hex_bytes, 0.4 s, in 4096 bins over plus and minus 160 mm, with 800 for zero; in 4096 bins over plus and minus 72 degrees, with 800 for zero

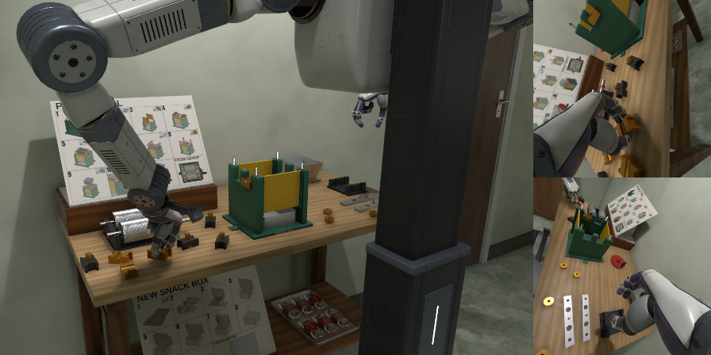R 335 213 1392, -1 100 0, -100 -1 5, 39, tips 15 20 124, 23 73 125, 6 73 125, -10 41 66, -22 39 59. L -239 442 916, -29 95 8, -28 0 -96, 24, tips 15 -26 124, 24 -65 125, 6 -65 125, -10 -40 61, -21 -40 55. Base. Camera 1261, 0 28 96, 100 -1 0

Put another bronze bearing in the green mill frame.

8008008008008008009968008008008008008008008008008008008008008008007F28037B6800800800E8780B79D7D180381D7ED80780F7FA8017FB7D97FA7F57DE800800800
